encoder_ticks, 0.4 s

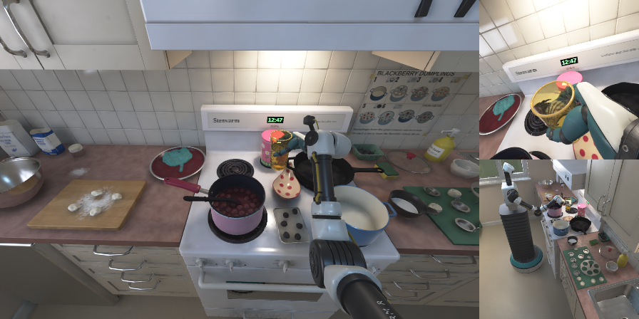R joints 45 4 80 34 -73 36, 689 -127 1145, 17 76 -62, 98 -22 0, 63, tips 15 9 124, 20 85 125, 3 88 125, -13 88 122, -27 83 109. Torso joints 449. Base. Head 2 38. Camera 81 1 1564, 78 3 -62, 3 -100 0
2564,2088,2961,2432,1222,2453,63,15,9,124,20,85,125,3,88,125,-13,88,122,-27,83,109,449,0,0,2048,2070,2481

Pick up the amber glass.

2541,2237,3032,2575,1116,2387,48,17,48,115,20,64,122,4,74,123,-13,82,122,-27,83,109,449,0,0,2048,2071,2481
